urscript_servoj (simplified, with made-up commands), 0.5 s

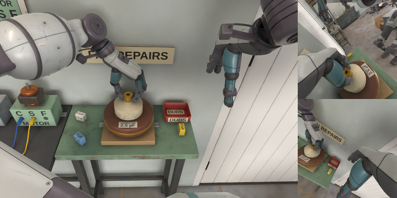R joints 154 27 -79 130 89 -101 102, 506 58 1119, 0 0 -100, 100 0 0, 119, tips 21 -14 152, 30 130 154, 6 130 155. L joints -15 115 50 105 139 -68 -71, 642 312 958, 0 1 -100, 9 100 1, 24, tips 21 -36 153, 33 -81 154, 9 -78 153. Torso joints 291. Base. Camera 75 273 1432, 75 -5 -65, -3 -100 4
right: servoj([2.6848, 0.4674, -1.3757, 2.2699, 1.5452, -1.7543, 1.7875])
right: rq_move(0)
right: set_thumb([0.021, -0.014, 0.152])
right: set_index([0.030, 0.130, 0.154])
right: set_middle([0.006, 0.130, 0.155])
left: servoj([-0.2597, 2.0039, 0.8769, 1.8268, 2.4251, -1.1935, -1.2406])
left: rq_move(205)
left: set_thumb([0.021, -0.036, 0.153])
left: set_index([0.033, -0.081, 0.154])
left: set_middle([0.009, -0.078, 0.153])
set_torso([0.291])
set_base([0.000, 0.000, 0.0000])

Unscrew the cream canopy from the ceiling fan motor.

right: servoj([2.6822, 0.4690, -1.3776, 2.2709, 1.5427, -1.7528, 1.7869])
left: servoj([-0.0787, 1.8890, 0.7427, 2.0238, 2.0666, -0.8933, -0.4738])
left: rq_move(239)
left: set_thumb([0.025, -0.064, 0.144])
left: set_index([0.032, -0.066, 0.150])
left: set_middle([0.008, -0.069, 0.149])
set_torso([0.292])
set_base([0.000, 0.000, 0.0001])
